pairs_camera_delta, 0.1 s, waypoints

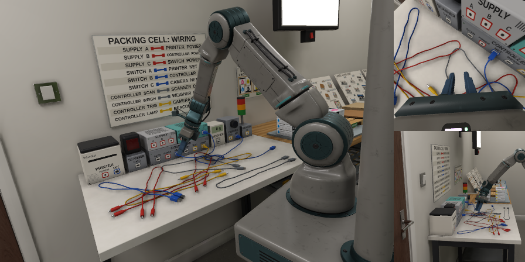R -68 87 1020, -36 86 36, 27 -27 92, 22. Base. Camera 415, -10 -96 -25

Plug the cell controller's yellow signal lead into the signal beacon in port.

position x=+8 y=+24 z=-57 rotation rx=-3.2 ry=-26.8 rz=-7.1 | base forward=+0 left=+0 turn_left=+0.0
